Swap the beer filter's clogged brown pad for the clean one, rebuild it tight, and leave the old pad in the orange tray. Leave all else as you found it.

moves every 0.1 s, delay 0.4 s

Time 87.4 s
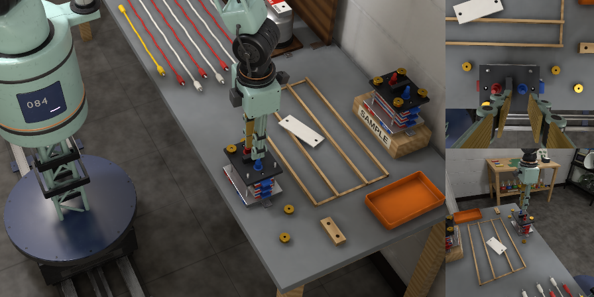C549 R516812527502600499532498405032e463625552

R496528504
R498520501501501501500
R499510500
hold
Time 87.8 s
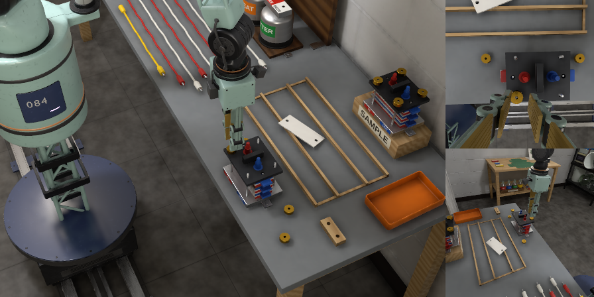C549 R504819538501600499528499404032e463623556

hold
R499499500500500500497
R489500501
R483500502
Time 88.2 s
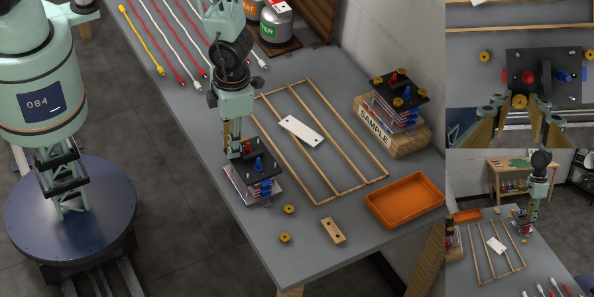C549 R503826538500600500527500404032e468629553

R502500506
R523500510
R526500504
R511500494
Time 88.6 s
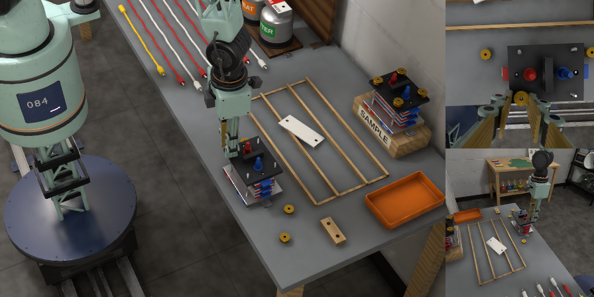C549 R501826538500600500527500404030e468629553

R486500488
R470500488
R473499495
R489500506
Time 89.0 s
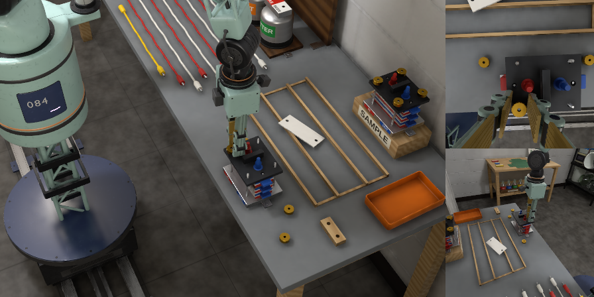C549 R507826539499600499527500404029e470630555

R514500514
R531500512
R528500505
R511500494
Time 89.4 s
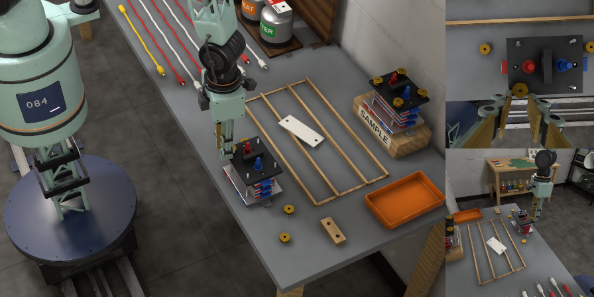C549 R498826537501600501527500404029e466628551

R486500487
R470500488
R473500495
R489500506
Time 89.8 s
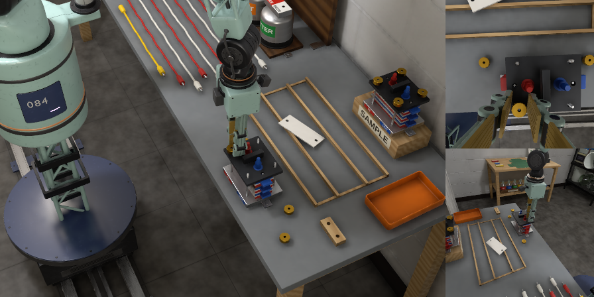C549 R508826539499600499527500404029e470630555

R514500514
R531499512
R528499504
R511500494
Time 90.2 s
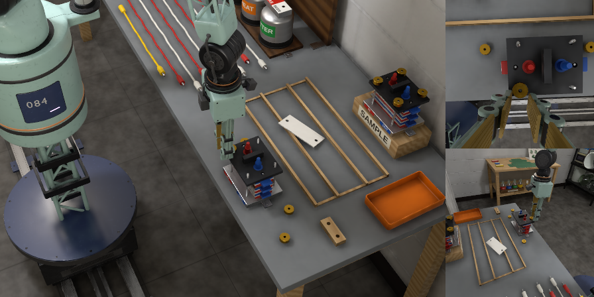C549 R498826537501600501527500404029e466628551

R486500487
R469500488
R472499495
R489500506
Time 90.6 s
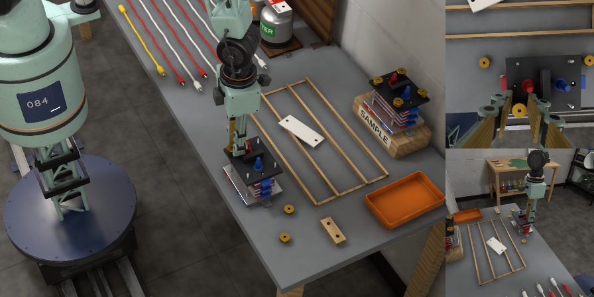C549 R508825539499600499527500404029e470630555

R515500513
R531500512
R527500505
R510500494
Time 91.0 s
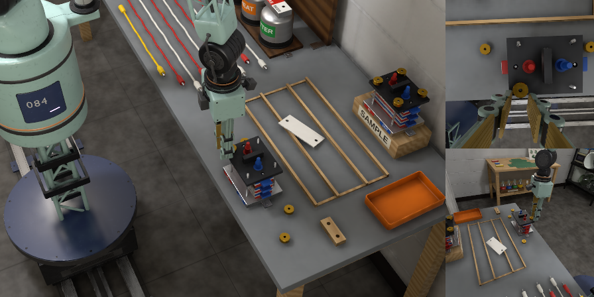C549 R498825537501600500527500404029e466628551

R485500487
R472500488
R484500495
R506500505
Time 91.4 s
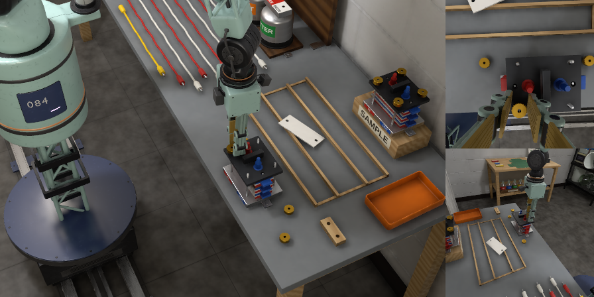C549 R508825539499600499527500404029e470630556

R514500507
hold
hold
hold
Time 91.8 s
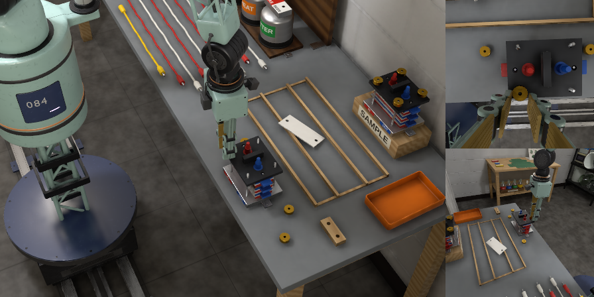C549 R501825537501600501527500404029e467629552

R500500500500500500486
hold
hold
hold
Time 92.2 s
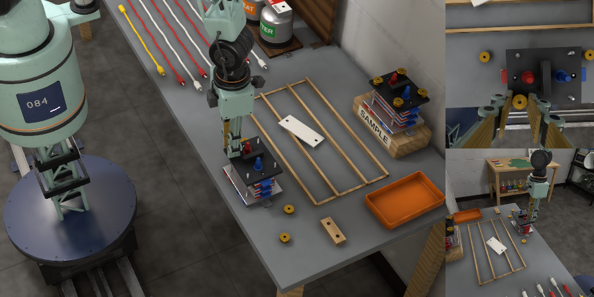C549 R504825538500600500527500404029e468629554

hold
R500498500
R500497500500497500500
R500496500500483500500
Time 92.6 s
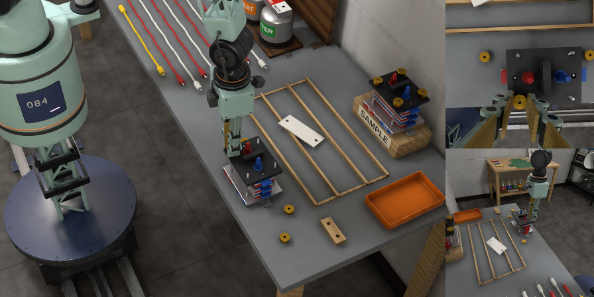C549 R504825538500600500527500404024e468629554

R500496500500468500500
R500496500500466500500
R499499500500481500500
R500501500500494500500
hold
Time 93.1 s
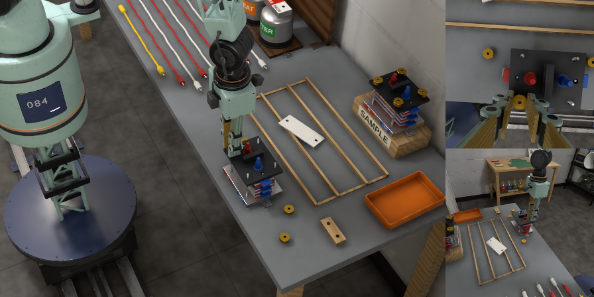C549 R504825538500600500543500410024e468629554

R500500500
R500497500500501500500
R500490500500502500500
R501481498500506500500
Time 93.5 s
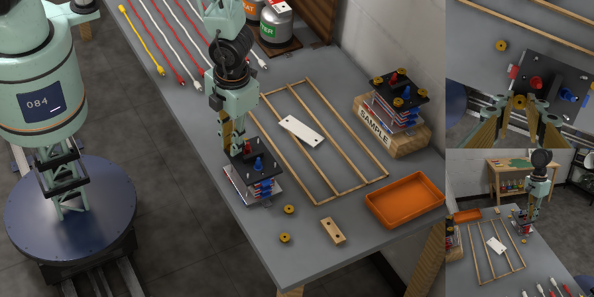C549 R504824538500600500564500423024e468628554

R504473492500515500500
R509473482500523500500
R516483469501526501500
R522495460501526501500
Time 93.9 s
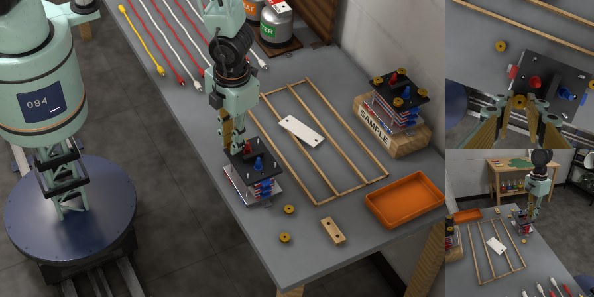C549 R504822538500600500562500422024e467627554

R526504454500525500500
R526509452499525499500
R525514453498527499500
R523522456498528499500
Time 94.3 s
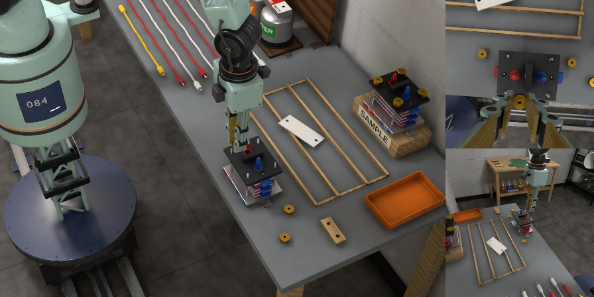C549 R508812529500600501533501406024e460622553

R520531462497530499500
R516541470497531498500
R511549481497530498500
R505552490498527498500
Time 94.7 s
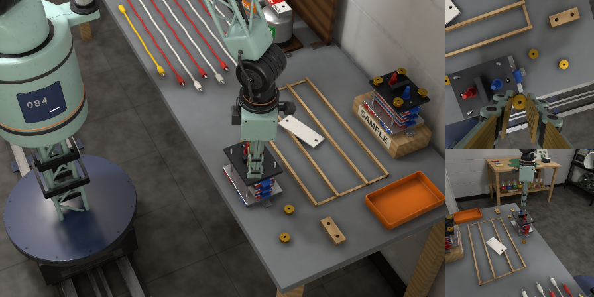C549 R519817509499600502495502400024e464631541

R501551496498524499500
R500544499498519499500
R500530501499511499500
R499517501499505499500
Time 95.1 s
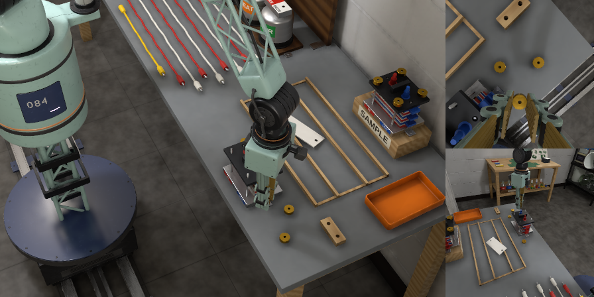C549 R525834498499600502453501412024e472647531

hold
hold
hold
hold
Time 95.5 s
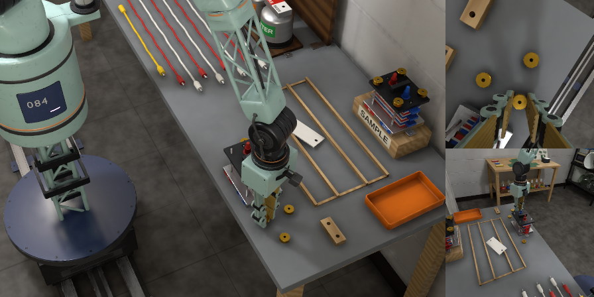C549 R525850498499600501433500425024e479660526

R500500500500500500540
R500500500500500500540
R500500500500500500540
R500500500500500500540
R500500500500500500540
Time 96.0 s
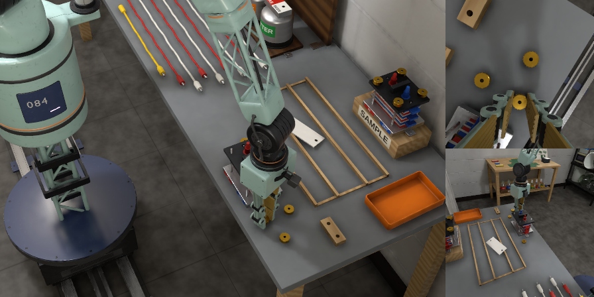C549 R525851498500600500433500426024e479661526

hold
hold
hold
R500498500
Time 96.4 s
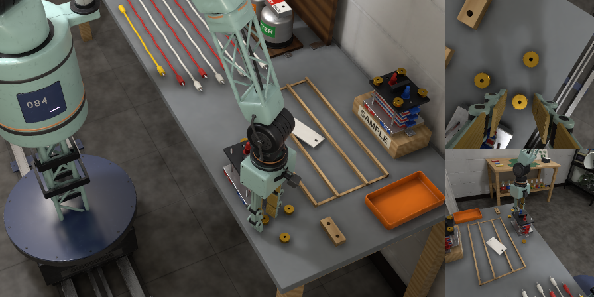C549 R525851498500600500433500426056e479661526

R500491500
R500480500500501500500
R500465501500504500500
R499455504500506500500
R498451510500508500500
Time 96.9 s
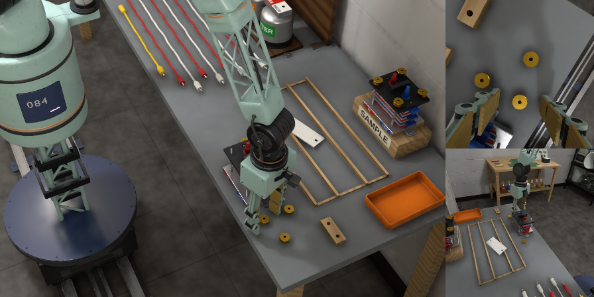C549 R525851498500600500433500426074e479661526

R497453517501509501500
R495457526501509501500
R493462534501508501500
R491467541501508501500
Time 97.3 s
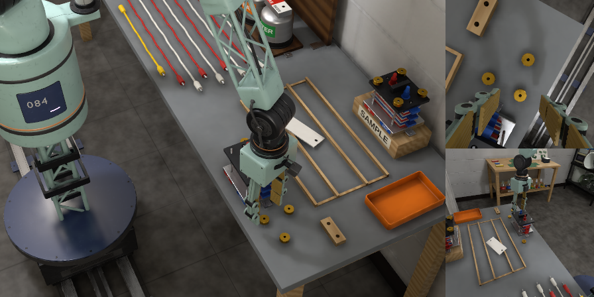C549 R525838498501600500429500429074e474651530

R491474543501508501500
R491481544501508501500
R492491540501508502500
R494505531502508502500
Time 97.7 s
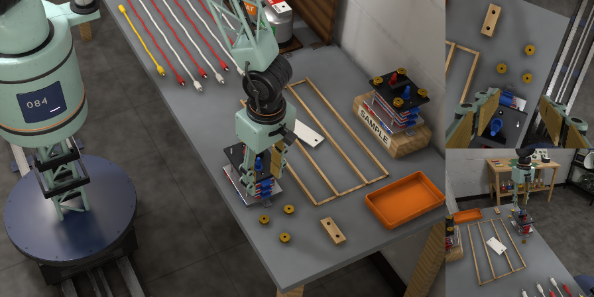C549 R523819508501600499421501439074e467635540

R496519520502507501500
R498532510502505501500
R498536504
R500530501501501500500
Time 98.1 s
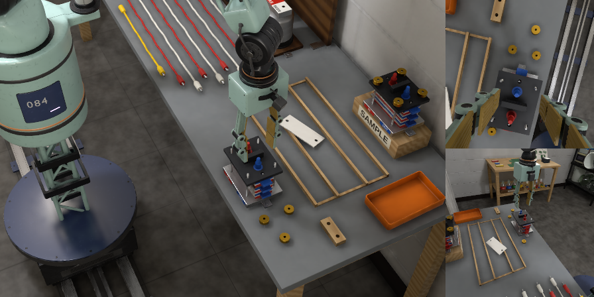C549 R519810526501600498414500449074e463625553

R499518500
R500507500
hold
hold
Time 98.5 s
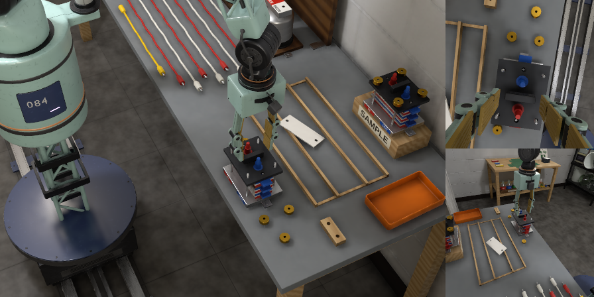C549 R518822532499600500410499456074e470631553

hold
R500500500500500500476
hold
hold
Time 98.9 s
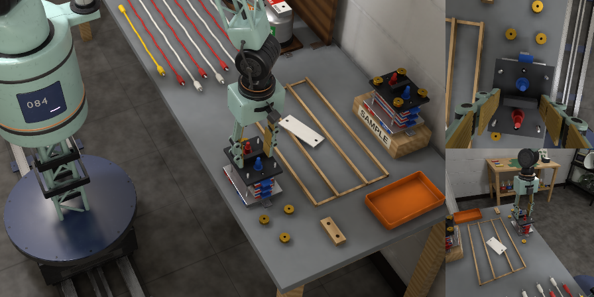C549 R518826532500600500410500456074e473635552

hold
hold
hold
R500497500
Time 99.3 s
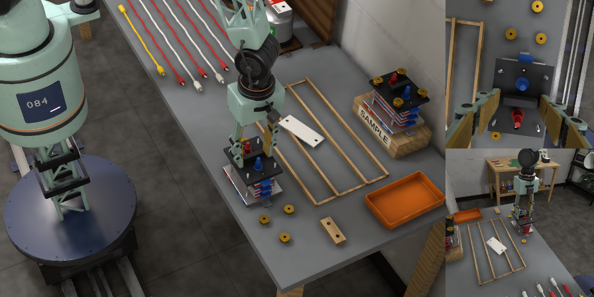C549 R518826532500600500410500456069e472635552

R500490500
R501480501
R502467501
R507465501
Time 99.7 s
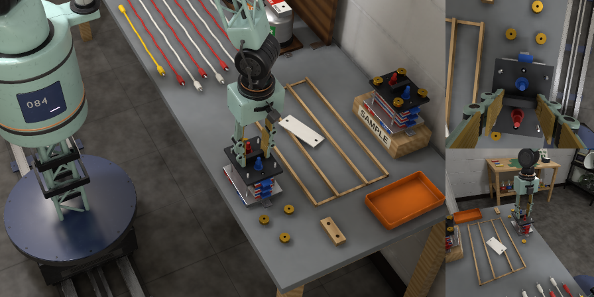C549 R518826532500600500410500456059e472635552

R516473502
R529489503
R542502505
R549510506
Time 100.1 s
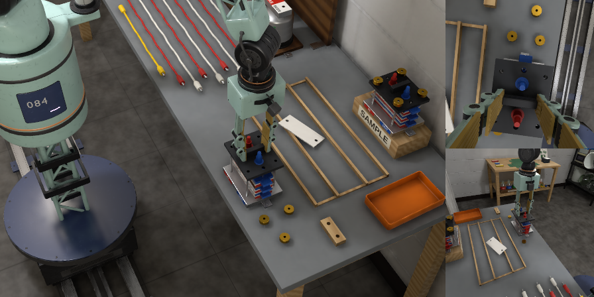C549 R519819532500600500410500456059e468629554

R552515507
R550520507
R545528506
R536538505
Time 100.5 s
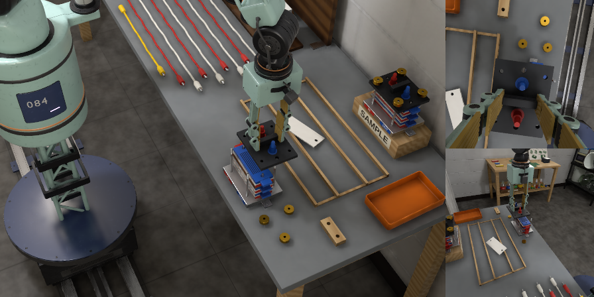C549 R530812533499600501410499456059e470629557

R524545503
R514544502
R505533501
R501519500
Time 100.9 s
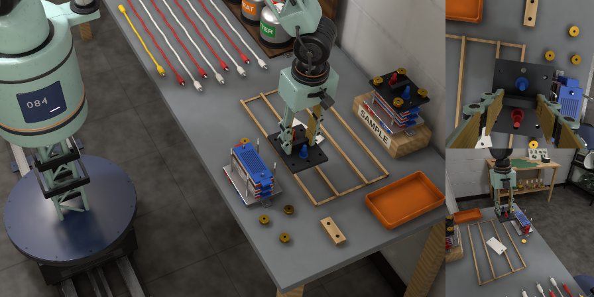C549 R550820536497600500410498456059e483643559

R499507500
hold
hold
R499505499
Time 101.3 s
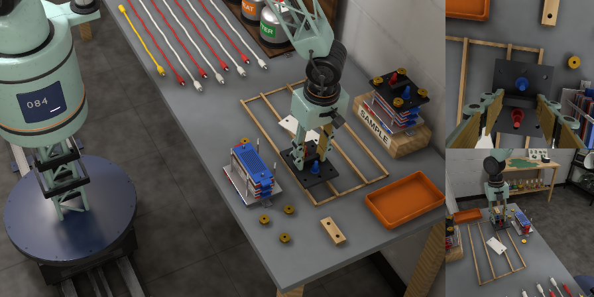C549 R558838537499600500410499456059e492658558

R499511499
R500514500
R500511500
R500506500
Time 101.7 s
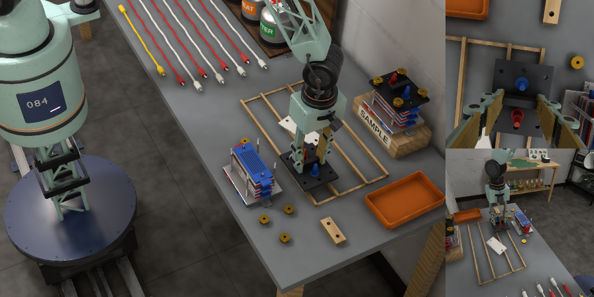C549 R557840537500600500410500456059e492659558

hold
hold
hold
R500500500500500500510
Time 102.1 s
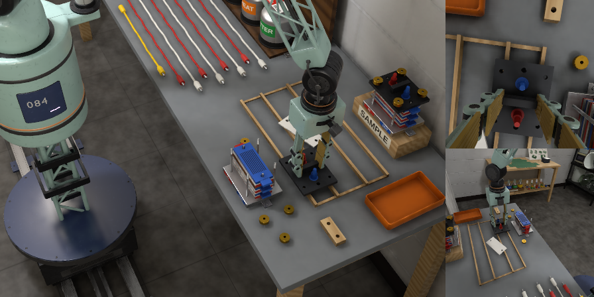C549 R557845537500600500410500456059e494662557

R500500500500500500509
hold
hold
R500499500
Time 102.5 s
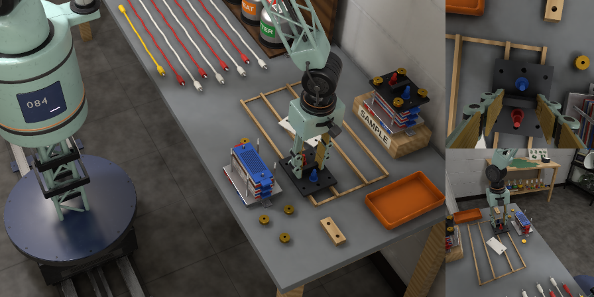C549 R557845537500600500410500456059e494663557

R500493500
R500484500
R499470500
R496459500
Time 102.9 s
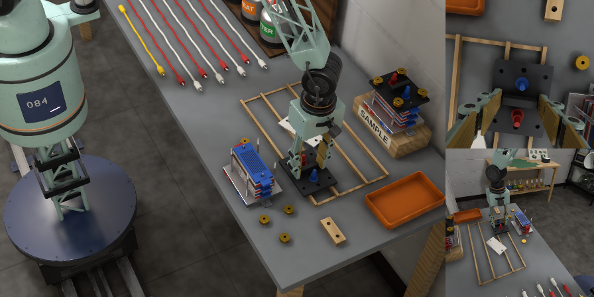C549 R557845537500600500410500456068e494663557

R487455499
R476459497
R464468495
R456475494500500501500
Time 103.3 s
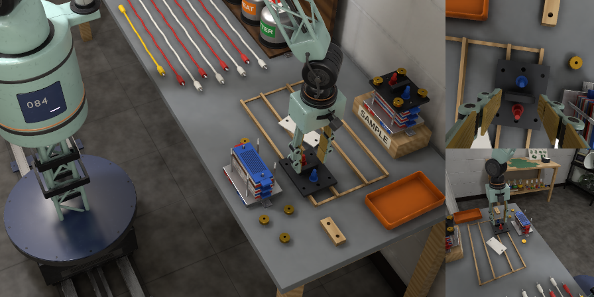C549 R557836537500600500410500456068e492658558

R452481493
R451484493
R453490494
R458499494
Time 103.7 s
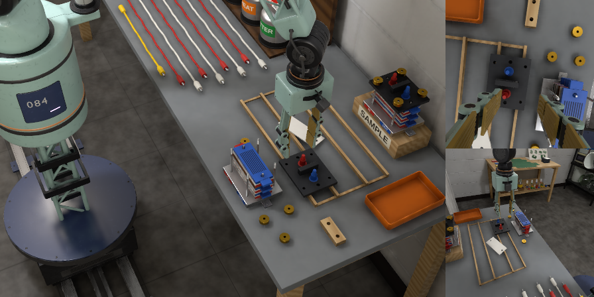C549 R545820535501600500410501456068e481642559

R468513496
R480525497
R491535498
R497539499
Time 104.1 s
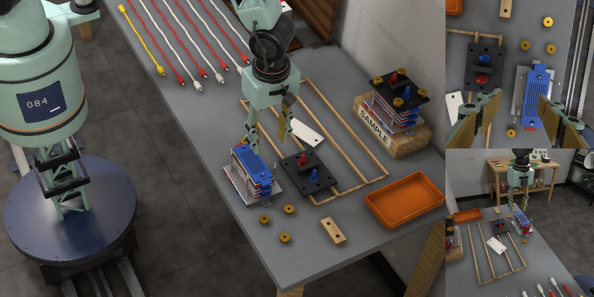C549 R526815533502600500410502456068e469629557

R500533500
R500522501
R499509501
hold
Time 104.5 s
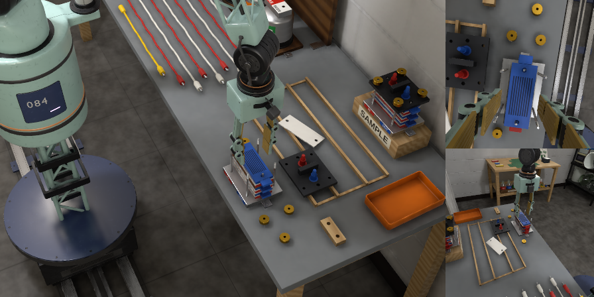C549 R518826532501600500410501456068e471633552

R500500500
hold
R500500500500500500486
hold
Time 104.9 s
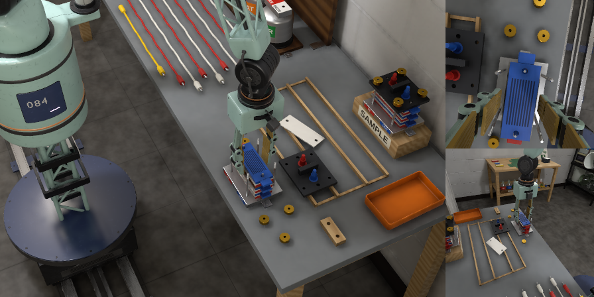C549 R518834532500600500410500456068e477640550

R500500500
hold
hold
hold
R500499500
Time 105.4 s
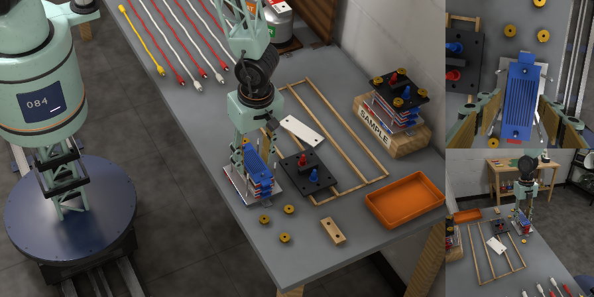C549 R518834532500600500410500456064e477640550

R500492500
R500481500
R500465500500497500500
R501453502500492500500
R506452509500484500500
